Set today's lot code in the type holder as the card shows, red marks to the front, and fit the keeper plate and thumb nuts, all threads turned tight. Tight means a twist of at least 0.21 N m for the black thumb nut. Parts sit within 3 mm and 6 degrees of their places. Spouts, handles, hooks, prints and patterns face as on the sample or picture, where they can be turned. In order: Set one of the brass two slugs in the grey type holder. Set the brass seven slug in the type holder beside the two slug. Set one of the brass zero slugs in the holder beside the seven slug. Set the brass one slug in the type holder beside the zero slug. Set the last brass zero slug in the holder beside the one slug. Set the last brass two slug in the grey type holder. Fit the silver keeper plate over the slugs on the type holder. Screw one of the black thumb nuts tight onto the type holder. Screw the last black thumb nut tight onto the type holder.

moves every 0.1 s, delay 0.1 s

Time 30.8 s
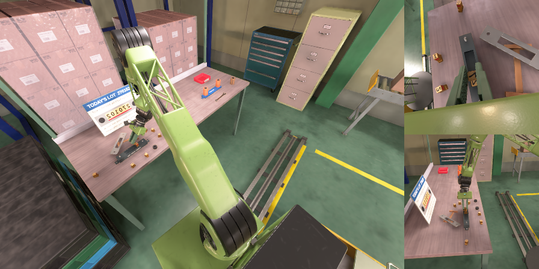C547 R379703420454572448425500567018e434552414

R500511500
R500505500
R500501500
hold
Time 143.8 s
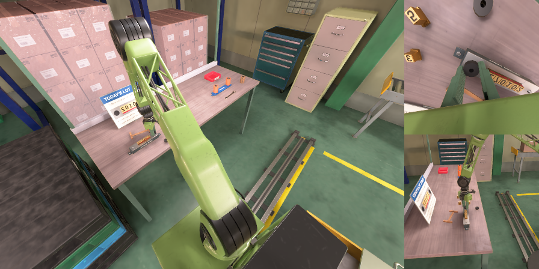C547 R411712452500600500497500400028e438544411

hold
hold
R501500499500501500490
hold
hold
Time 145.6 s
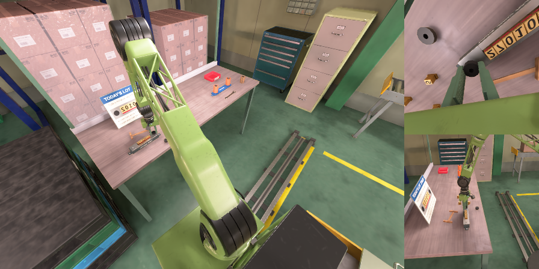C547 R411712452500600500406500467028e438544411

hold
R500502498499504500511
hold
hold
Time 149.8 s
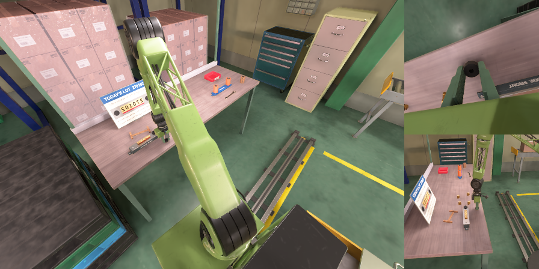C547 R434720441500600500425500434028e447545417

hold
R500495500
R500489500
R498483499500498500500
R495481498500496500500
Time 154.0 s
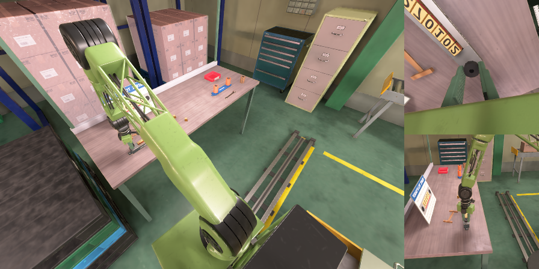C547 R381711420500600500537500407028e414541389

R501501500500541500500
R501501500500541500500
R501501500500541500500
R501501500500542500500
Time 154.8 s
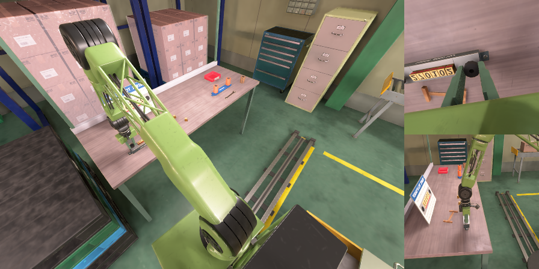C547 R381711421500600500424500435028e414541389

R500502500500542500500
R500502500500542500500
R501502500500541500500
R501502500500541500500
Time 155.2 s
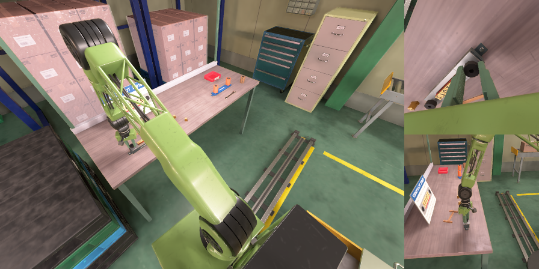C547 R381711420500600500402500482028e414541389

R501502500500541500500
R500502500500542500500
R500502500500542500500
R500502500500541500500
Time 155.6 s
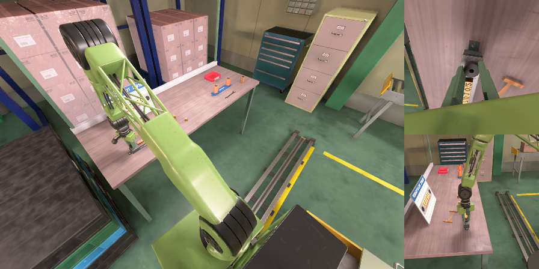C547 R381711420500600500409500541028e414541389

R501502500500541500500
R501502500500542500500
R500502500500542500500
R500502500500541500500
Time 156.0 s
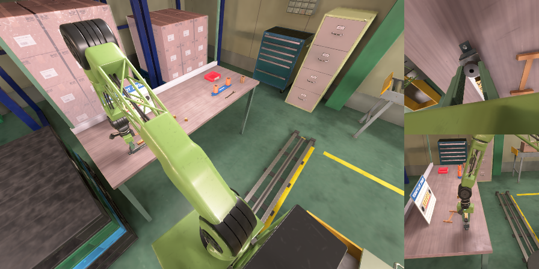C547 R381711420500600500449500586028e414541389

R500502500500541500500
R500502500500542500500
R500502500500542500500
R500502500500541500500
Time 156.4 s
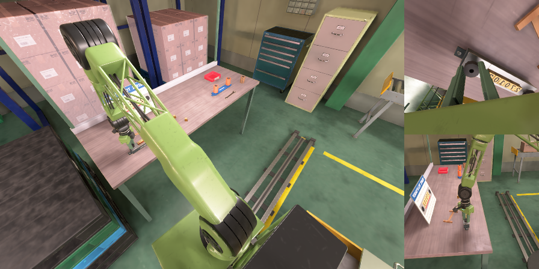C547 R381711420500600500515500599028e414541389

R500502500500538500500
R500502500500525500500
hold
hold
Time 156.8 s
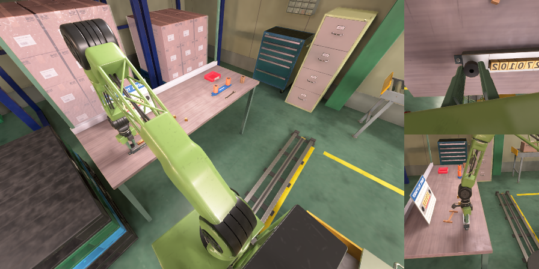C547 R381711420500600500555500584028e414541389

hold
R500502500500500500510
R500502500500500500509
hold
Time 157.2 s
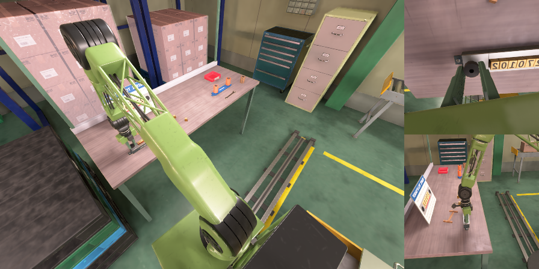C547 R381711420500600500556500583033e414541389

hold
R500499500500491500500
R500500500500475500500
R500500500500464500500
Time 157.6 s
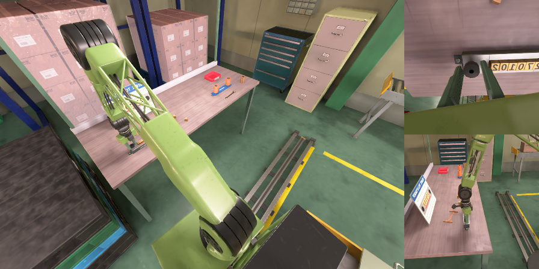C547 R381711420500600500547500588037e414541389

R500500500500460500500
R500500500500459500500
R500500500500459500500
R500500500500459500500
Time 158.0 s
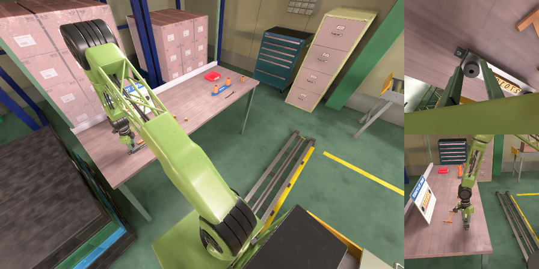C547 R381711420500600500490500599037e414542389

R500500500500459500500
R500500500500460500500
R500500500500460500500
R500500500500459500500
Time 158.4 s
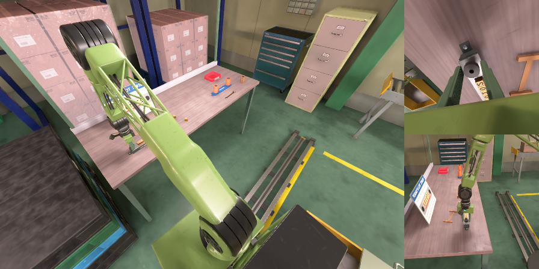C547 R381711420500600500435500576037e414542389

R500499500500459500500
R500499500500459500500
R500500500500460500500
R500501500500460500500
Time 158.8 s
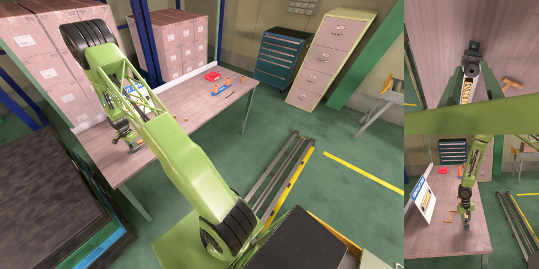C547 R381711420500600500402500518037e414541389

R500500500500459500500
R500499500500459500500
R500500500500459500500
R500500500500459500500
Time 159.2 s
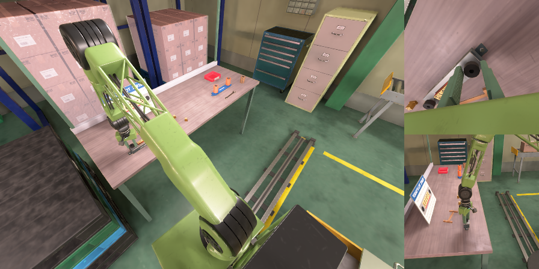C547 R381711420500600500409500458037e414541389

R500500500500460500500
R500500500500460500500
R500500500500459500500
R500500500500459500500
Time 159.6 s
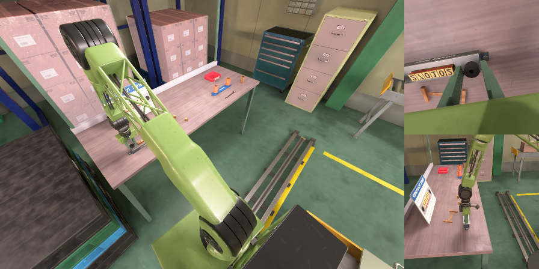C547 R381711420500600500449500414037e414541389

R500499500500459500500
R500500500500460500500
R500500500500460500500
R500500500500459500500
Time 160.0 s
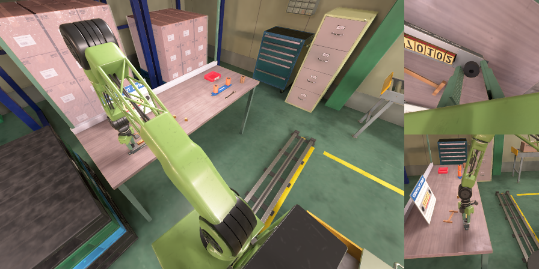C547 R381711420500600500499500400037e414541389

R500500501500459500500
R500500500500459500500
R500500500500459500500
R500500500500460500500
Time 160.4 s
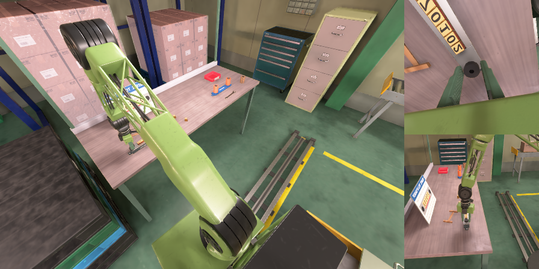C547 R381711420500600500557500418037e414541389

R500500500500460500500
R500500500500459500500
R500499500500459500500
R500500500500459500500
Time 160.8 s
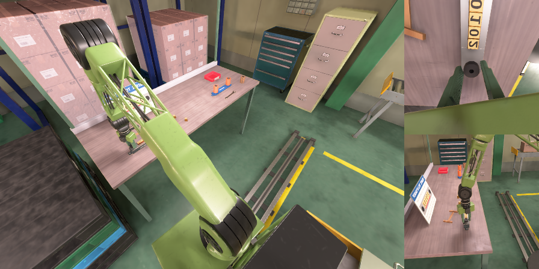C547 R381711420500600500596500472037e414541389

R500500500500459500500
R500500500500460500500
R500500500500460500500
R500500500500459500500
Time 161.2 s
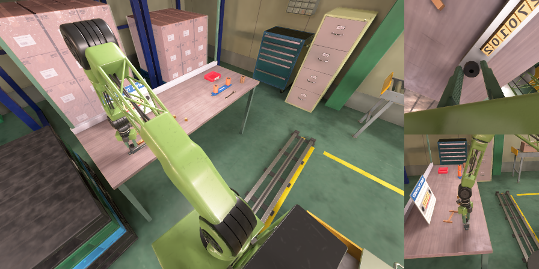C547 R381711420500600500597500524037e414541389

R500500500500468500484
R500500500500485500500
hold
hold
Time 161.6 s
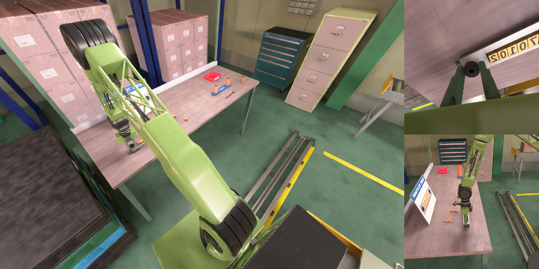C547 R381711420500600500582500557031e414541389

R500500500500509500500
R500500500500525500500
R501500500500537500500
R501500500500541500500
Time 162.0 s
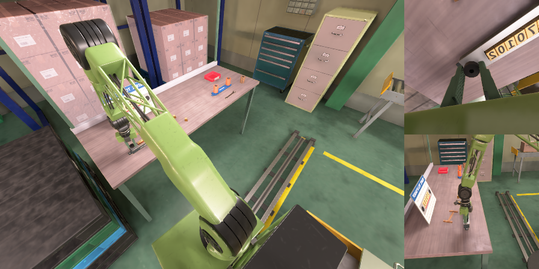C547 R381711420500600500593500536030e414541389

R500500500500541500500
R500500500500541500500
R500500500500541500500
R501500500500540500500
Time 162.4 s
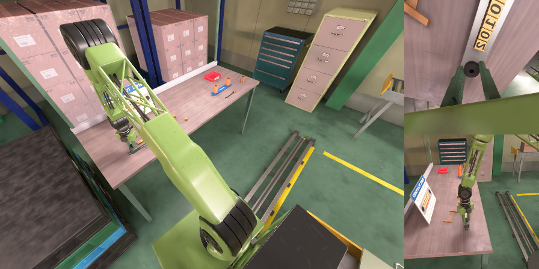C547 R381711420500600500597500476030e414541389

R501500500500540500500
R500500500500541500500
R500500500500541500500
R500500500500541500500
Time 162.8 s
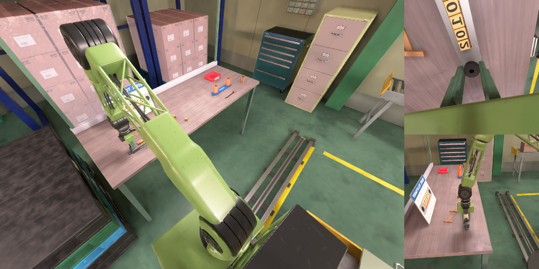C547 R381711420500600500560500420030e414541389

R500500500500541500500
R500500500500540500500
R500501500500540500500
R500501500500541500500
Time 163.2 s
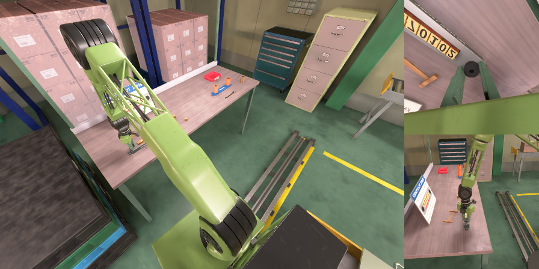C547 R381711420500600500512500401030e414541389

R500501500500541500500
R500501500500541500500
R500501500500541500500
R500501500500541500500
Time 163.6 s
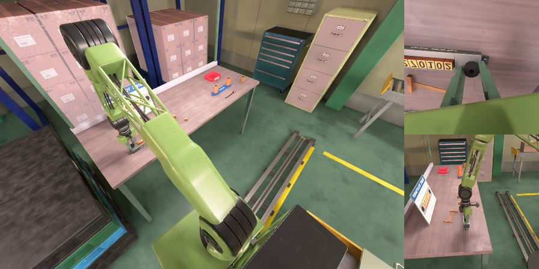C547 R381711420500600500453500412030e414541389

R500501500500541500500
R500501500500540500500
R500501500500540500500
R500501500500541500500
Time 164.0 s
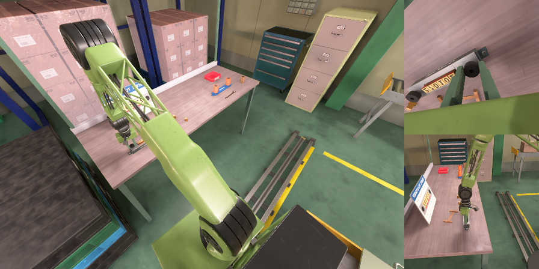C547 R381711420500600500411500454030e414541389

R501501500500541500500
R501501500500541500500
R501501500499541500500
R500501500499541500500
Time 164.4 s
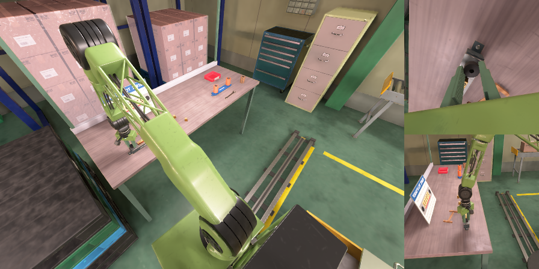C547 R381711420500600500402500521030e414541389

R500501500500541500500
R500501500500541500500
R501501500500540500500
R501501500500540500500
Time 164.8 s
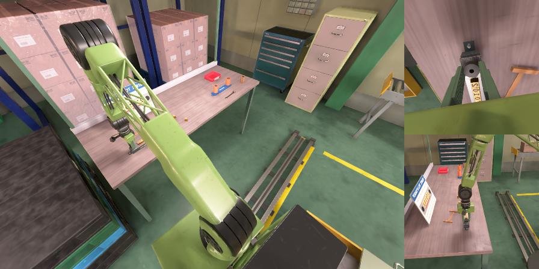C547 R381711420500600500431500573030e414541389

R501502500500541500500
R501502500500541500500
R501502500500541500500
R501502500500541500500
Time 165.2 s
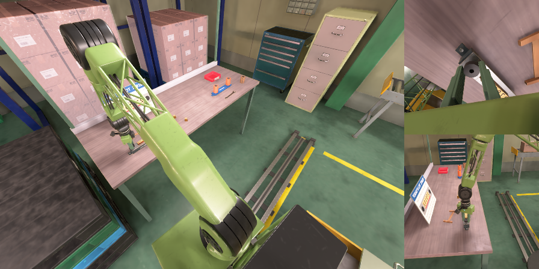C547 R381711420500600500478500597030e414541389

R501502500500541500500
R501502500500541500500
R501502500500540500500
R501502500500531500500
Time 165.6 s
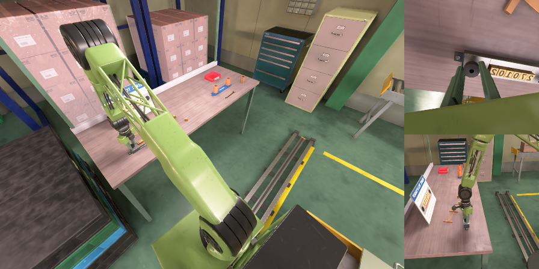C547 R381711420500600500538500593030e414541389

R501502500500516500500
hold
hold
R501502500500499500510
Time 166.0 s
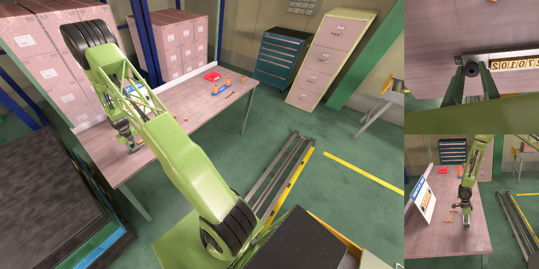C547 R381711420500600500556500583030e414541389

R501502500500499500507
hold
hold
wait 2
R500500500500497500500
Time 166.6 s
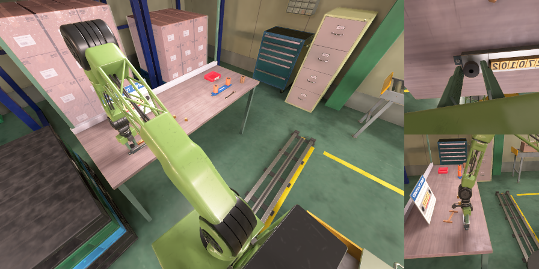C547 R382712420500600500556500583037e414542389

R499499500500483500500
R499500500500468500500
R500500500500461500500
R500500500500459500500
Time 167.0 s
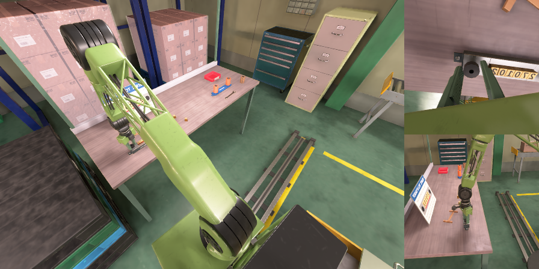C547 R381712420500600500520500598037e414542389

R500500500500459500500
R500500500500459500500
R500500500500459500500
R500500500500460500500
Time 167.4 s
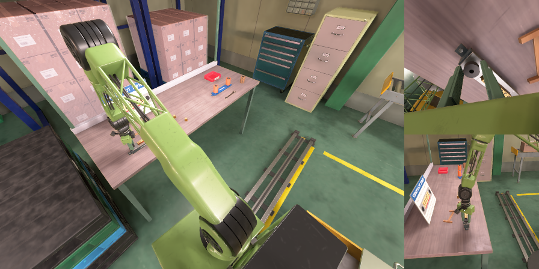C547 R381711420500600500467500595037e414542389

R500500500500460500500
R500500500500459500500
R500500500500459500500
R500500500500459500500
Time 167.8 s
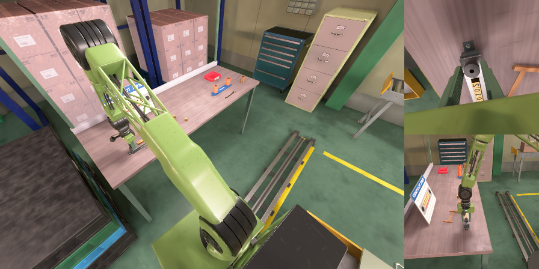C547 R381711420500600500415500553037e414542389

R500500500500460500500
R500499500500460500500
R500500500500459500500
R500500500500459500500
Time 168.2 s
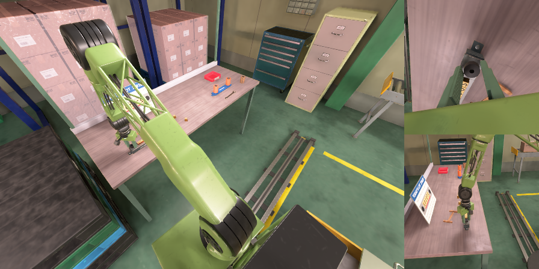C547 R381711420500600500400500503037e414542389

R500500500500459500500
R500500500500459500500
R500500500500460500500
R500500500500460500500
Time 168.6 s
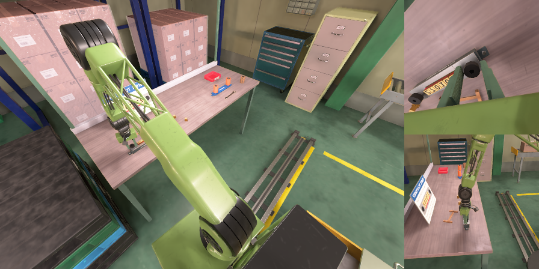C547 R381711420500600500416500445037e414541389

R500500500500459500500
R500499500500459500500
R500499500500459500500
R500500500500459500500
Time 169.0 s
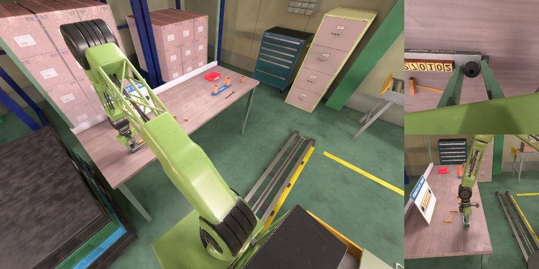C547 R381711420500600500470500405037e414541389

R500500500500460500500
R500500500500460500500
R500500500500459500500
R500500500500459500500
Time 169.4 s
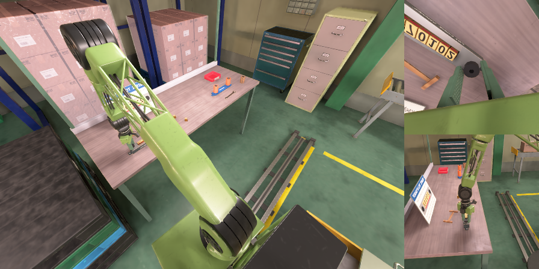C547 R381711420500600500529500404037e414541389

R500500500500459500500
R500500500501459500500
R500500500501460500500
R500500500500460500500
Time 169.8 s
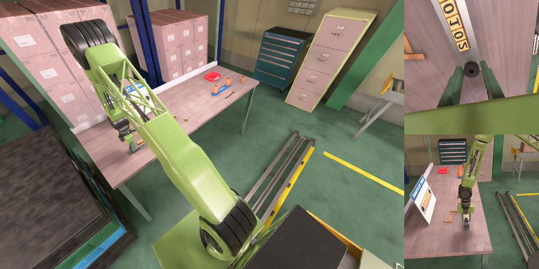C547 R382711420500600500574500433037e414541389

R500500500500459500500
R500500500500459500500
R500500500500459500500
R500500500500460500500
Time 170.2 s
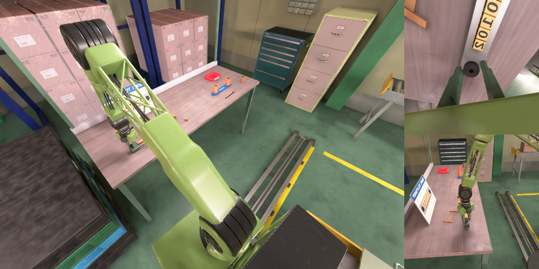C547 R382711420500600500600500495037e414541389

R500500500500460500500
R500499500500459500500
R500499500500462500484
R500500500500476500500
